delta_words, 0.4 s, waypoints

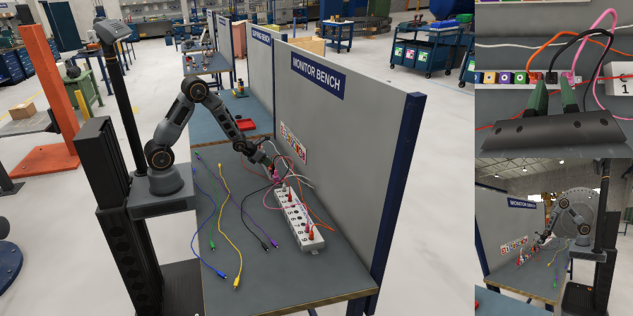R 88 745 1267, 68 72 15, 31 -10 -94, 24. Base. Camera 853, -4 49 87, 100 8 0

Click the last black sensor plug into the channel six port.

R left 23 up 65 near 97 tipnear 19 ccw 18 tipleft 4
